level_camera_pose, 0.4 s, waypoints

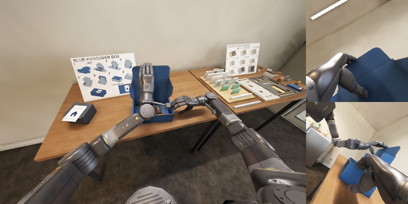R 158 475 422, -74 66 -14, -64 -75 -14, 62, tips 15 8 125, 21 85 125, 4 85 125, -13 86 122, -28 88 109. L -12 290 521, -2 13 99, 1 99 -13, 96, tips 15 12 123, 21 -108 123, 4 -107 125, -12 -107 122, -28 -104 102. Base. Head -14 39. Camera 1332, 1 69 72, 100 -2 0
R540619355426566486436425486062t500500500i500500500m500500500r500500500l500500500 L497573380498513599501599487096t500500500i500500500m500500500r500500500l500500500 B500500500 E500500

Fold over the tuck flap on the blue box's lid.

R540622355428568486433427486047i500485499m501487498r500501500l501500500 L497578378498511599500599489094t500500501i501504501m500501501r500501500
